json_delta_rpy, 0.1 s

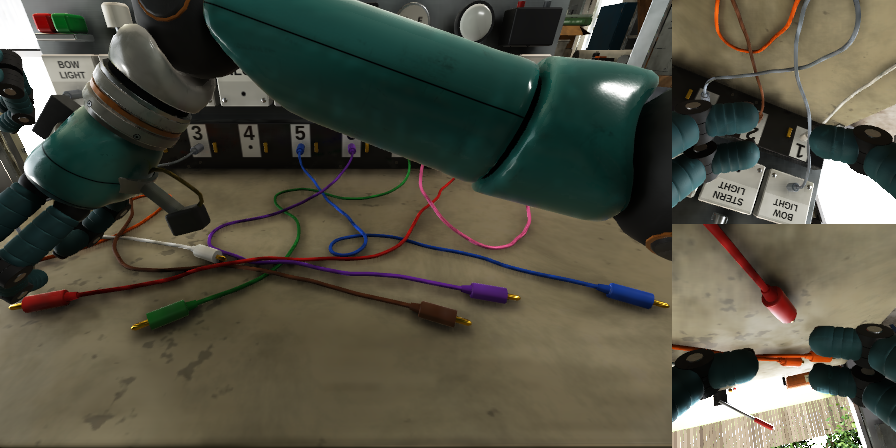R 397 242 40, -13 66 -74, -99 -1 17, 26, tips 0 -22 129, 12 21 131, -12 21 131. L 503 336 130, 67 0 -74, -26 93 -24, 26, tips 0 22 130, 12 -21 130, -12 -21 130. Base. Head 0 29. Camera 191 0 192, 88 0 -48, 0 -100 0

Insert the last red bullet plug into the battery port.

{"right": {"position": {"x": -0.3, "y": 1.3, "z": -11.2}, "rotation": {"roll": 0.0, "pitch": 0.0, "yaw": 1.1}, "grip": 0.20}}
